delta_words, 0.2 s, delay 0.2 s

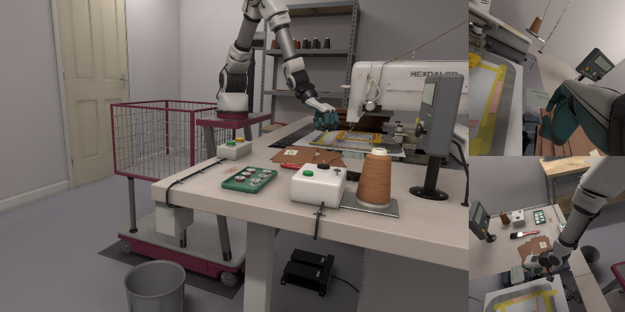R 350 180 1147, 10 99 -12, 61 -15 -78, 2, tips 18 34 107, 18 60 108, 6 43 74, -10 40 67. Camera 1045, 1 24 97, 100 -3 0

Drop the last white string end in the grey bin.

R right 27 down 47 near 19 tipaway 3 ccw 2 tipleft 3 close 2t500502500i500498499m500500499r500500499
